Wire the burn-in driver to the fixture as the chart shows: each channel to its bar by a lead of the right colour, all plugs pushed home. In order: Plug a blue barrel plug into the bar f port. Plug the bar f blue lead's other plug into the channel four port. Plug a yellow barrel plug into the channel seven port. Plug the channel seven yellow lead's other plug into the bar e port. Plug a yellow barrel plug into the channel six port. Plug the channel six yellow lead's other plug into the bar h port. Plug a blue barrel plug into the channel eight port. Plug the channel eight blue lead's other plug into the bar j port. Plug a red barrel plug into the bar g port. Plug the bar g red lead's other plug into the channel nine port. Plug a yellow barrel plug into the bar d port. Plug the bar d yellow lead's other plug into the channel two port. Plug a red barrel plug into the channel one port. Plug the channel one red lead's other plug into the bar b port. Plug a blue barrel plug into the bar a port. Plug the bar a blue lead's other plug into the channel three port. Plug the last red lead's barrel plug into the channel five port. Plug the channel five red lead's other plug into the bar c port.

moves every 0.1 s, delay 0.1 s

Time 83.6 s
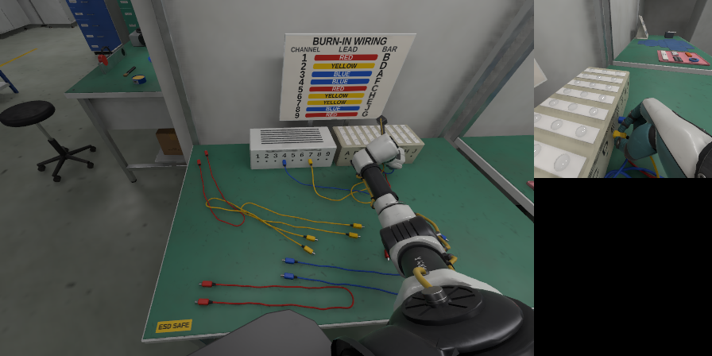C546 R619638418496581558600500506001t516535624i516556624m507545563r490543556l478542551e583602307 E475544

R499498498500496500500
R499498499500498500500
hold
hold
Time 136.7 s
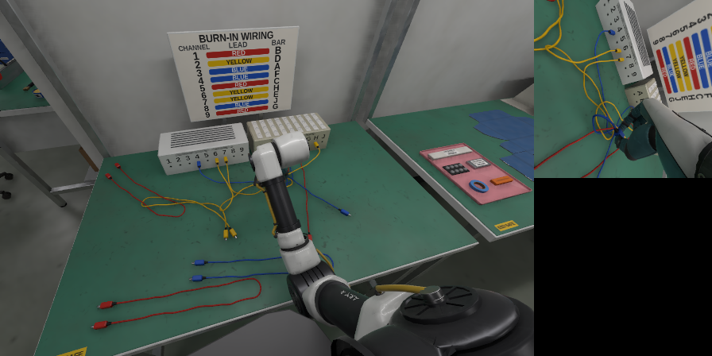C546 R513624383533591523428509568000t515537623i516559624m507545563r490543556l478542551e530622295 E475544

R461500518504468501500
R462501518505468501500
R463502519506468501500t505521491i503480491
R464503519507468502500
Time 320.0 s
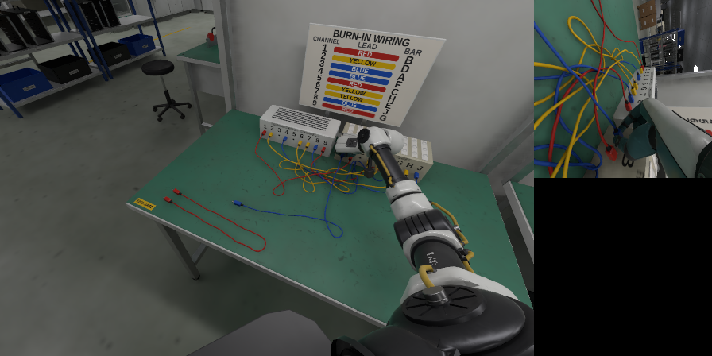C546 R581638423523580556407500538000t517536623i516558624m507545562r490543556l478541551e587596309 E475544

Rt500516494i503483493
Rt500501500i500499500
Rt500498500i499502500
Rt500497500i499503500
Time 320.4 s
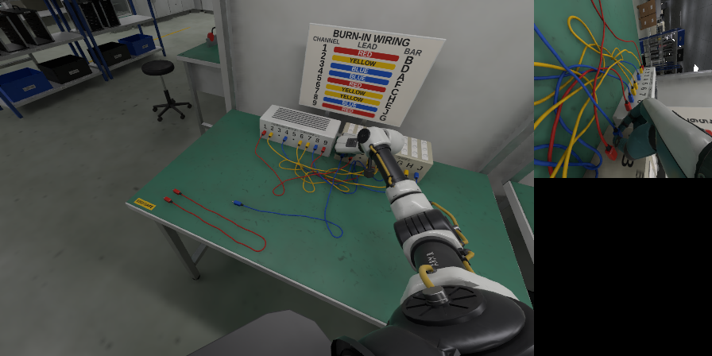C546 R581637423523580556407500538003t518534624i516559625m507545562r490543556l478541551e587596309 E475544

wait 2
Ri500501500
Rt499498500i499500500m500500502r500499501l500499501
Rr500499502l500499502
R499498497t499498500i500501500r500500503l500499504
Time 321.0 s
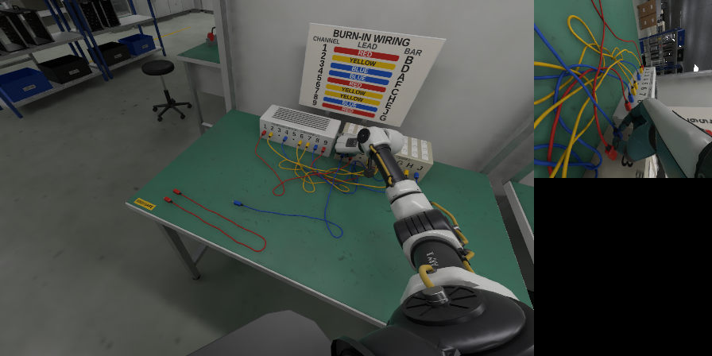C546 R581637423523580556407500538007t517532624i516562625m507545564r490542557l478541552e587596309 E475544

Rt499498500i500501500m500500502r500500503l501499503
hold
Rt499498501m500500502
Rm500500502r500499501
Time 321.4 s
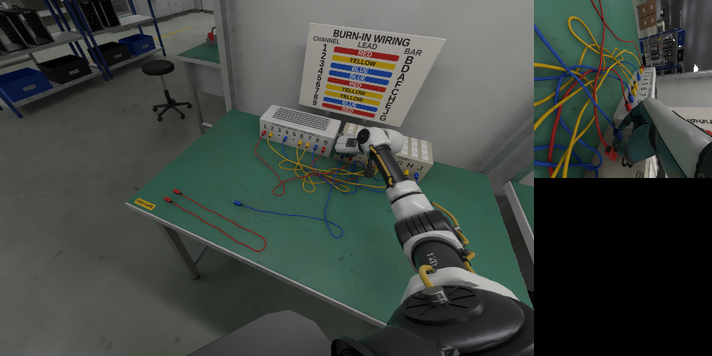C546 R581637423523580556407500538008t516531624i516563625m507545565r490542560l479540555e587597309 E475544

hold
R499497498t499496500i500502500m500500502r500499502l500500501
R498492495499498500500t499495500i500503500r500499503l500500502
R496486492498495499500t499495500m500498505r500499503l500499502
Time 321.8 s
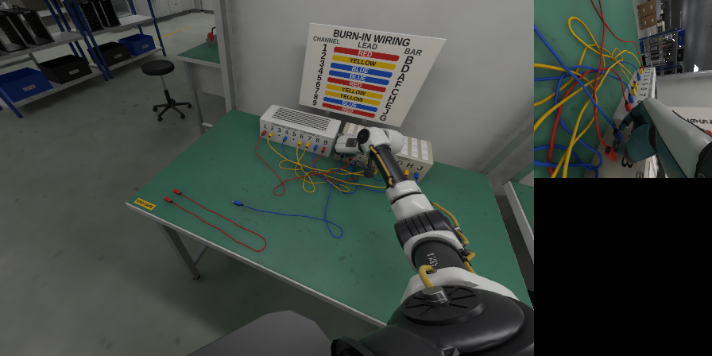C546 R581637422522580556407500537012t515528624i516565625m507545568r490541562l478540556e587596309 E475544

R493479485497490497500i499502500r500500502l501499502
R489476478496485495500t499499500m499499504r500500502l500500502
R482477469495479494500t500501500r500500502l500500502
R475482463494475493500t500502500m500500502
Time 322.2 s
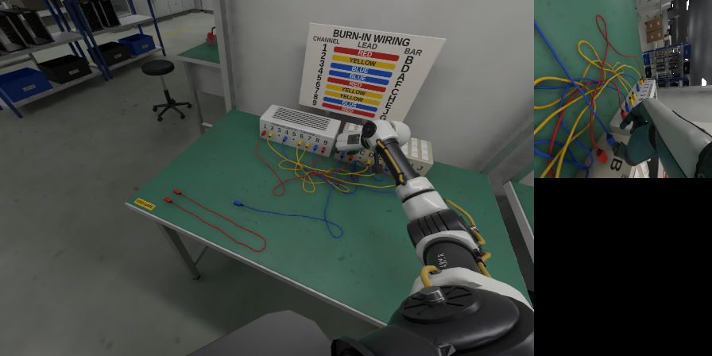C546 R577629415517581555402507519014t514525624i515567625m506543573r490540565l478539559e594592306 E475544

R469489460494473494500
R466494458495472495500
R464499457496472497500
R463502457496473499500
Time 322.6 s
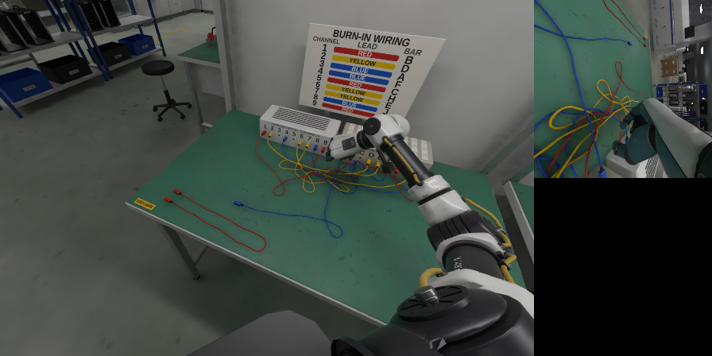C546 R564627399503584554403515482013t515527624i515567625m507543574r490540566l478539559e600589302 E475544

R463504457496474501500
R462505457497475502500
R462505455498475503500
R463506455498476504500
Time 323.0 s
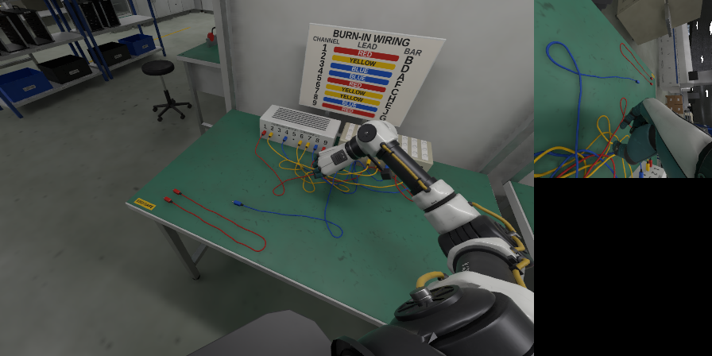C546 R549630382484586549414513450013t515527624i515567625m507543574r490540566l478539559e603589299 E475544

R463507455498477506500
R464507455498478507500
R466507457499479508500
R470506462500482509500
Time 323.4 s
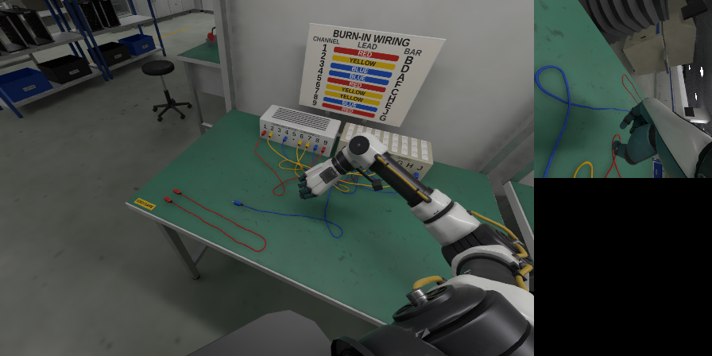C546 R535633365464584540432506427013t515527624i515567625m507543574r490540566l478539559e603592296 E475544

R476505470501486509500
R482503478501490507500
R490501488501494504500
hold
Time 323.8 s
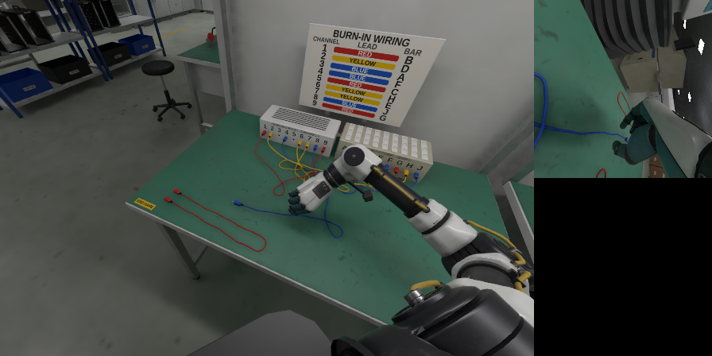C546 R527634355450580534444501417013t515527624i515567625m507543574r490540566l478539559e603594293 E475544

R499499499
R499499499
hold
B503502504
B512508516
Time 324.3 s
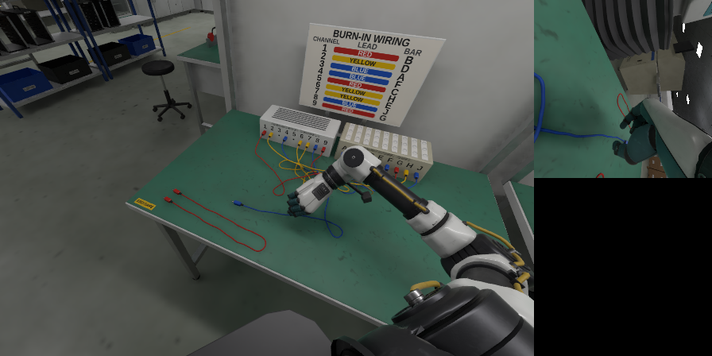C546 R527635355450580534444501417013t515527624i515567625m507543574r490540566l478539559e603594294 E475544

B524516532
B533522545
B536525550
B533523545
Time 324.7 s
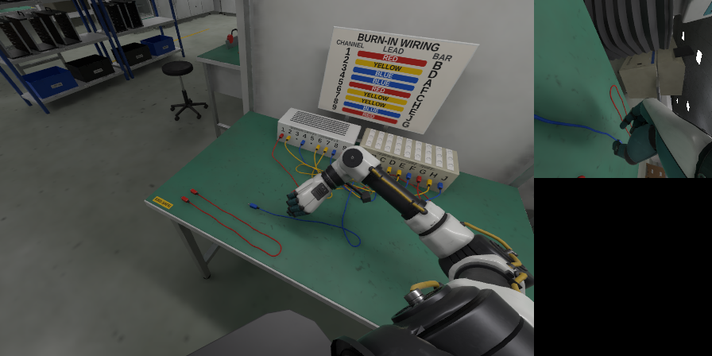C546 R526635355450580534444500417013t515527624i515567625m507543574r490540566l478539559e598595297 E475544

B525517534
B513508518
R506497495500500501500
hold
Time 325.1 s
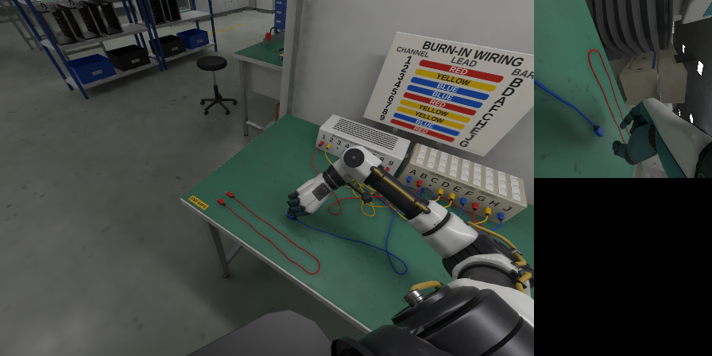C546 R529635354451580534444501417013t515527624i515567625m507543574r490540566l478539559e607592292 E475544

hold
hold
R494499502
hold
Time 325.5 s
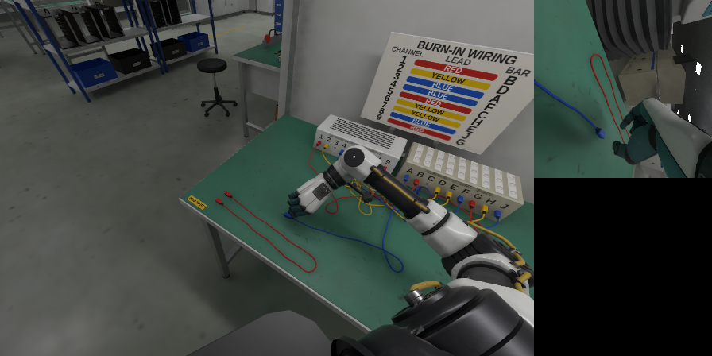C546 R527634355450580534444500417013t515527624i515567625m507543574r490540566l478539559e603594294 E475544

hold
hold
hold
hold
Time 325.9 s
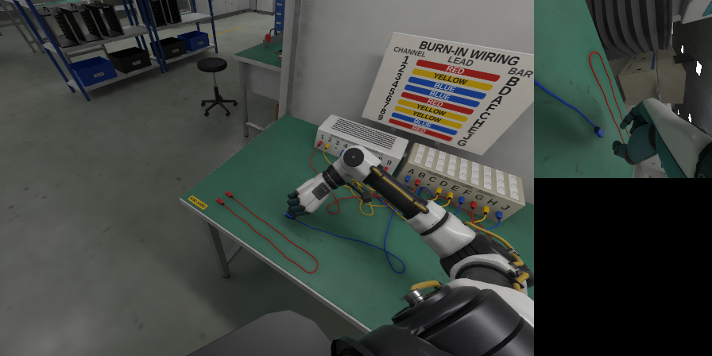C546 R527635355450580534444500417013t515527624i515567625m507543574r490540566l478539559e603594293 E475544

hold
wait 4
R498499500
hold
hold
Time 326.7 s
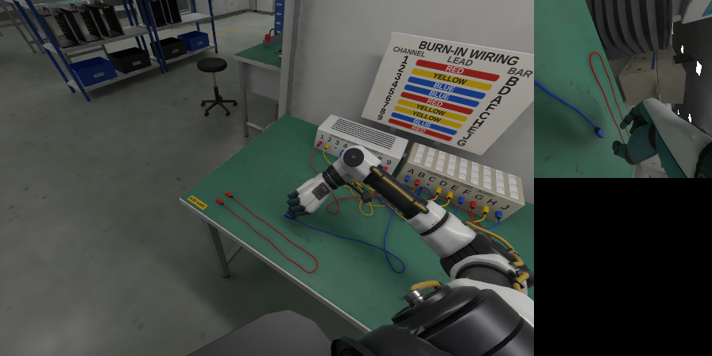C546 R527635355450580534444500417013t515527624i515567625m507543574r490540566l478539559e603595293 E475544

hold
R499505500500499500500t500499500i500501500
R497513501500498500500
R496519501500497500500
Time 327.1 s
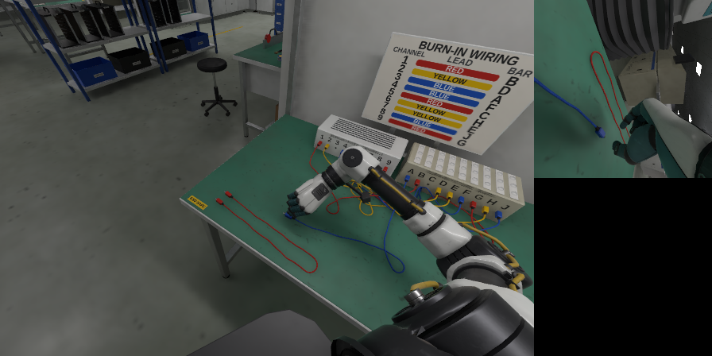C546 R527637355449580533445500416014t515527624i515567625m507543574r490540566l478539559e600598293 E475544

R496521501
R498519500
R498516500500499499500
R499512500
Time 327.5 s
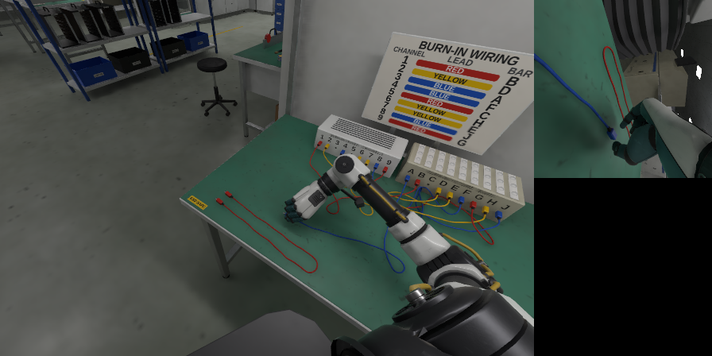C546 R526645356449580532447500415014t515526624i515568625m507543574r490540566l478539559e595605292 E475544

R499507499
R500503499
hold
hold
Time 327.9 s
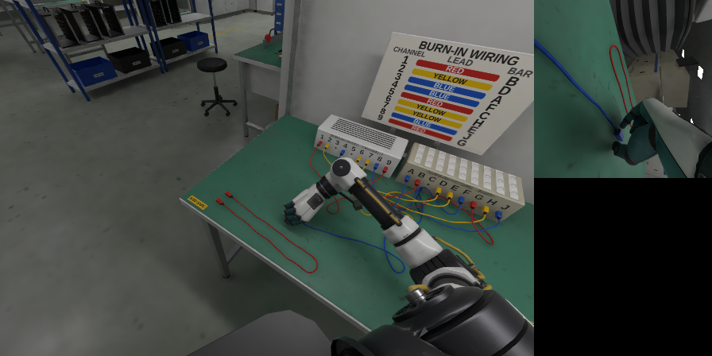C546 R526648356449580531447500415014t515526624i515568625m507543574r490540566l478539559e593606292 E475544

Rt500504500i500496500
hold
Rt500501500i500499500
Rt501506499i501495499m500500499r500500499l501500499
Rt501511497i501490497m500500497r500500497l501500497
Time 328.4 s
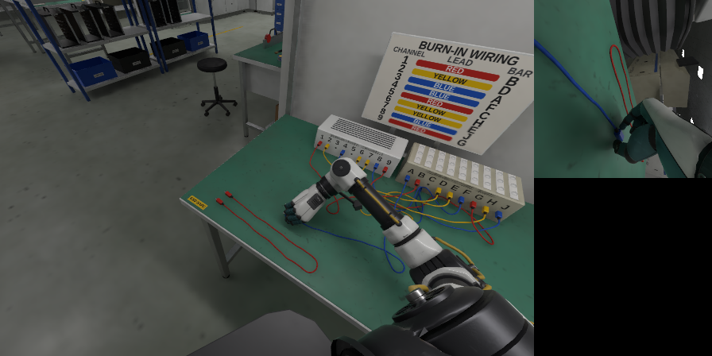C546 R526648356449580531447500415010t515529624i515565625m507543574r490540566l478539559e593606292 E475544

Rt502514496i502487496
Rt501507498i501494498m500500497r500500497l501500497
Rt501508498i502492498m500500497r500500497l501501497
Ri501492498m500500497
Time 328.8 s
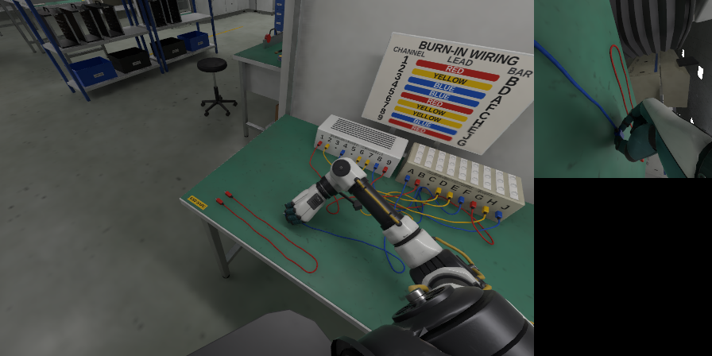C546 R526648356449580531447500415001t516535623i516559624m507543570r490540562l479539556e593606292 E475544

Rt501509497i501491497m500500497r500500497l500500498
Rt501510497i501490497m500500497l500500498
Rm500500497r500501497
Rm500500497l500501498
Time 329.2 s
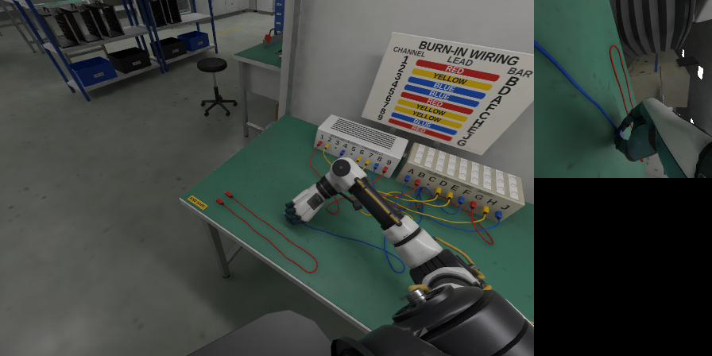C546 R526648356449580531447500415000t515536623i516559624m507543566r491540559l479539553e593606292 E475544

hold
Rt501511497m500501498r499501499l500501499
hold
R499495500501500500500t502517494i503483494r499501499l500501500
R499487499502498500500t502521492i503480492m500501500r500502499
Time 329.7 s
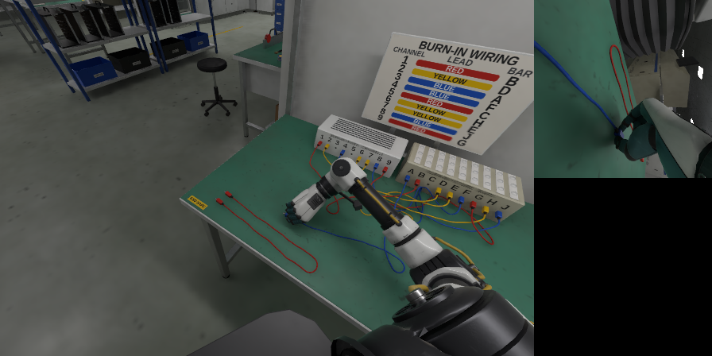C546 R526648356449580532447500415001t515536623i516559624m507544563r490542557l479541551e593606292 E475544

R500476500502498499500t502522491i503478490
R502465503502499497500i504478491l500501499
R506460511502504495500t503522491
R512460521500513492500t506521492i497479490
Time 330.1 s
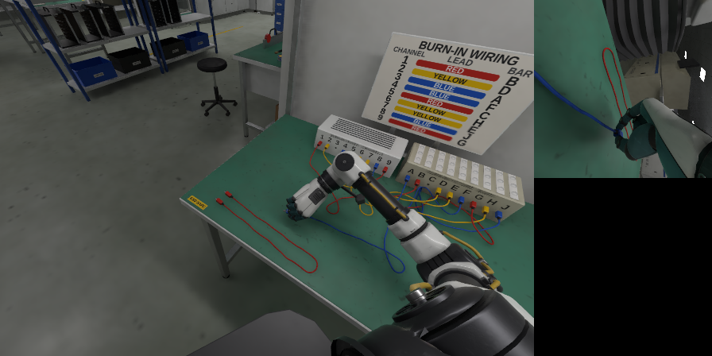C546 R526638357450580533449504414000t511538623i522557625m507545563r490543556l478542551e598599295 E475544

R518467531499521491500t509521492m500500499
R521476538499526492500
R523485540499528494500t509523490i504480491
R525489542499530496500
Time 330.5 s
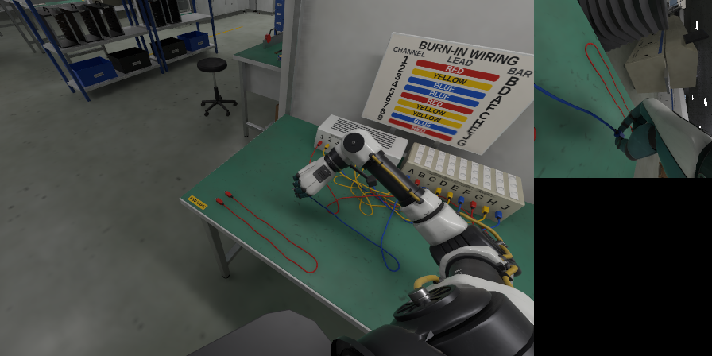C546 R534627370471585543427509432001t515536624i516557625m507545562r490543556l478542551e600593299 E475544

R525492542500529497500
R526495542501530498500t502523491
R526497541502530500500
R526499541502530502500
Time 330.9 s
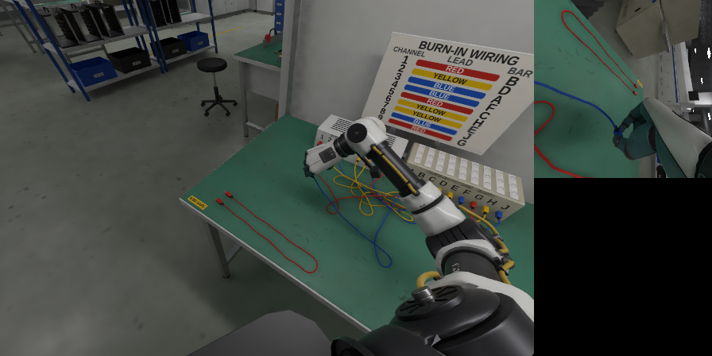C546 R545625387493586550407512466000t518536624i516558625m507545562r490543556l478542551e598593302 E475544

R526500541503530503500
R527501542504530503500
R527503541505530503500
R527505541505529504500
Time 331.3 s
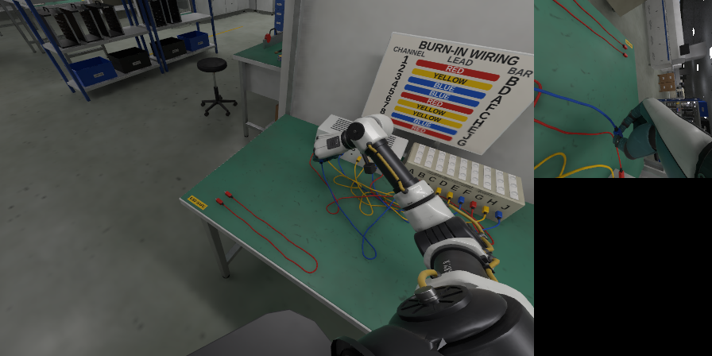C546 R557625404510585552400508506000t518536624i516558625m507545562r490543556l478542551e592596305 E475544

R525509539506528504500t500522490i504479490
R523514538507527503500
R520519533506524502500
R515521526505518500500
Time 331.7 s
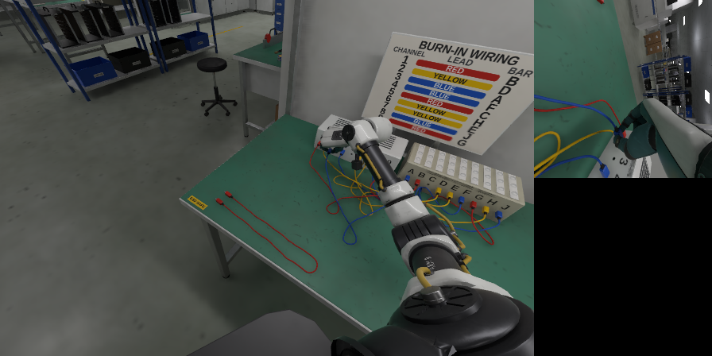C546 R567630420525582551409501543000t517536623i516558625m507545562r490543556l478542551e581601309 E475544

R511520518504512499500
R507516510503507498500
R504510504502504498500
R501504501
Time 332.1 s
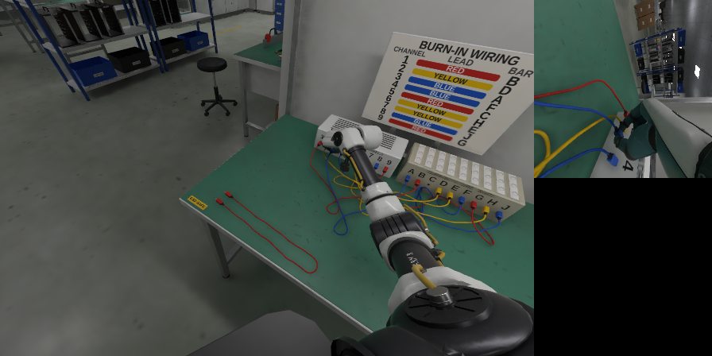C546 R572638427533580550417499556000t516536623i516558624m507545562r490543556l478542551e575602312 E475544

hold
hold
hold
hold
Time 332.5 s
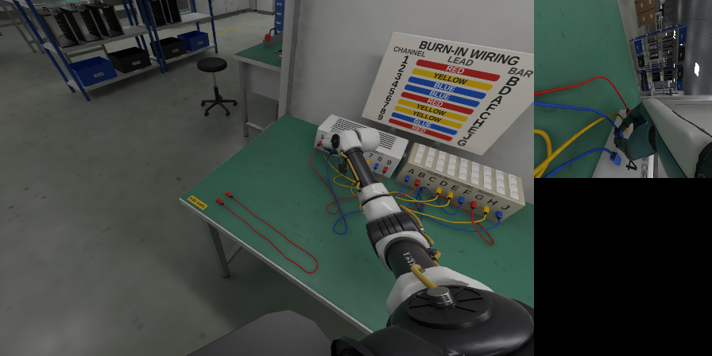C546 R572638427534580550418499557000t516536623i516558624m507545562r490543556l478542551e574603312 E475544

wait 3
R499497497
hold
R500498498
hold
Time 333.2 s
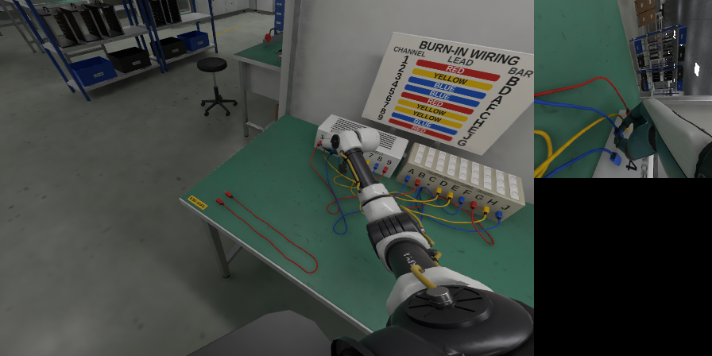C546 R572638427534580550418500557000t516536623i516558624m507545562r490543556l478542551e575603312 E475544

hold
hold
R501497500500499500500
R502497502499499500500
R503497503
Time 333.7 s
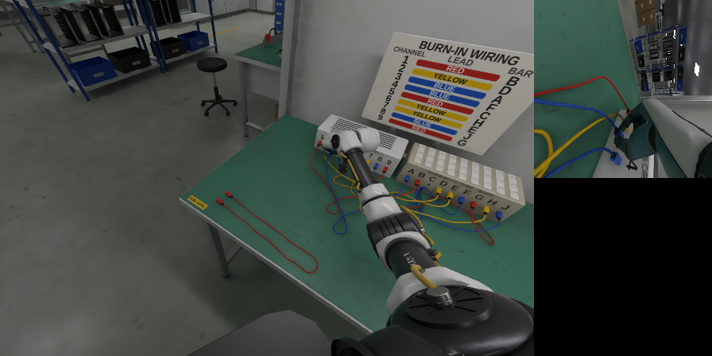C546 R573638428533580550417500556000t516536623i516558624m507545562r490543556l478542551e574602313 E475544

R502498502
R502498501
R502497502
R502497502
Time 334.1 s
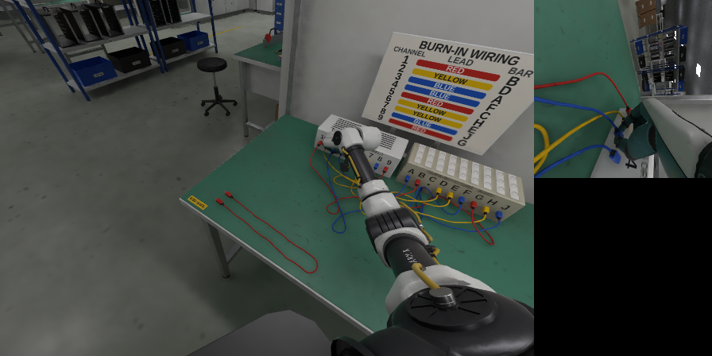C546 R574638429533580549417500556000t516536623i516558624m507545562r490543556l478542551e573601314 E475544

R501498502t501522491i504478490
R502498501
R502498501
hold
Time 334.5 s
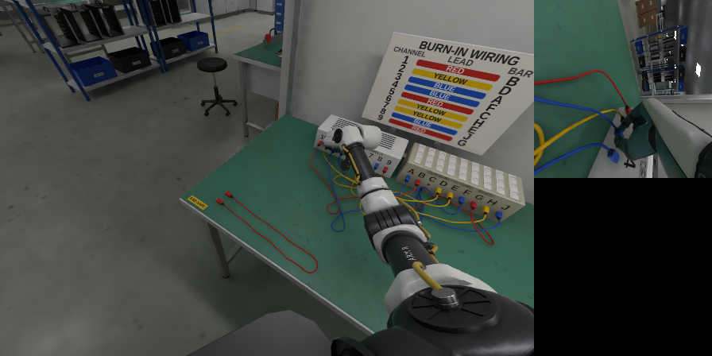C546 R574638430533580549417500556000t516536623i516558624m507545562r490543556l478542551e573600316 E475544

hold
hold
R502498500500497499500t503529486i506471485
R503498501501494499500t503531485i506469483
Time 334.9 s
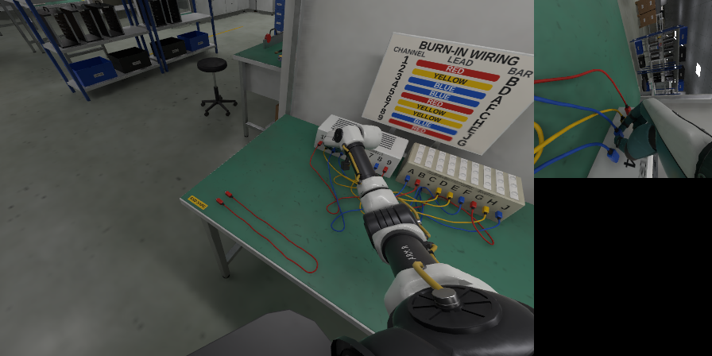C546 R575638431532580550416501554000t516537623i516558624m507545562r490543556l478542551e573599316 E475544

R504497502501493500500
R505498503501494500500
R504497503500495500500
R504498504
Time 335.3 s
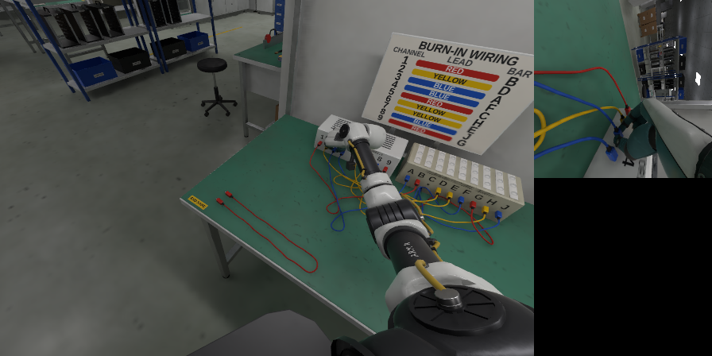C546 R575638432528580553412500547000t517537623i517558624m507545562r490543556l478542551e573597318 E475544

R504499504
hold
R503498502
hold
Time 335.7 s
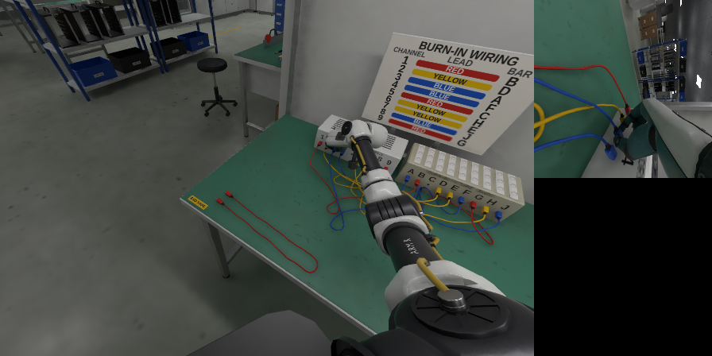C546 R576638432528580553412500547000t517537623i517558624m507545562r490543556l478542551e573596319 E475544

R501498501501503499500
R499498499501507499500
R498498498501508500500
R498498498501507500500
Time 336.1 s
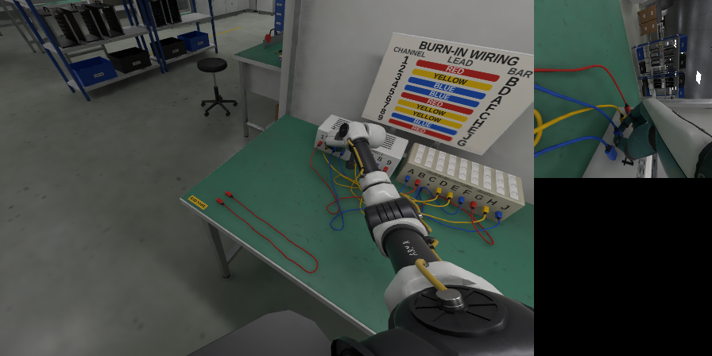C546 R575638432531580551415500552000t517537623i517558624m507545562r490543556l478542551e573598317 E475544

hold
hold
hold
Rt501516494i503483493
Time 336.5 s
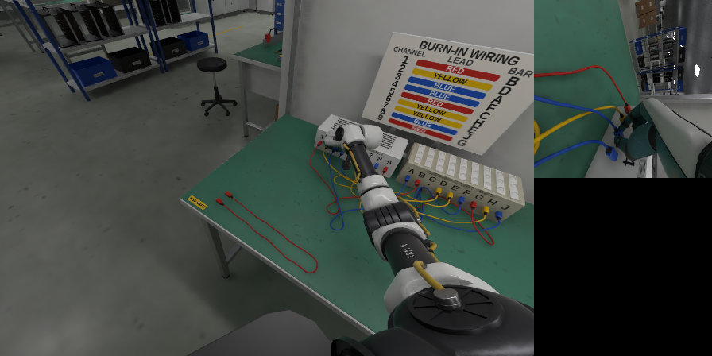C546 R575638431533580550417500555000t516537623i517558624m507545562r490543556l478542551e572599316 E475544

Rt501500500i500499500
R500498499t500498500i499502500
Rt500497500i499503500
hold
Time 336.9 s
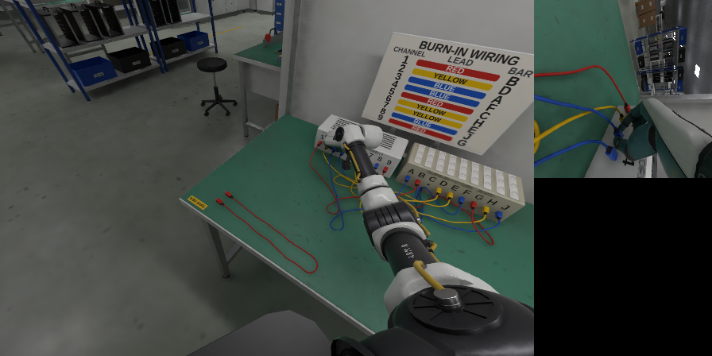C546 R575638432533580550417500555004t516534624i516561625m507545562r490543556l478542551e572599316 E475544

hold
Ri500501500
hold
R499498497
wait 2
